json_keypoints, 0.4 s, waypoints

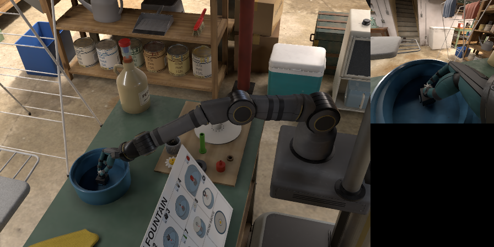R 738 260 60, 42 51 -75, 77 -64 0, 4, tips 13 25 104, 14 47 105, 6 38 53. Base. Camera 151 1020 1063, 25 -70 -67, -96 -28 -6
{"arm": {"points": [686.9, 199.4, 149.7, 728.4, 268.2, 59.8, 747.1, 252.7, 59.8], "thumb": [13.1, 25.5, 104.3], "index": [13.8, 46.8, 105.4], "middle": [5.6, 37.8, 52.9]}, "base": [0.0, 0.0, 0.000]}

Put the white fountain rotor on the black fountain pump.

{"arm": {"points": [686.7, 199.7, 139.9, 729.8, 267.2, 49.9, 745.2, 254.4, 50.0], "thumb": [14.4, 36.6, 101.4], "index": [15.5, 35.9, 101.4], "middle": [5.6, 37.2, 53.4]}}
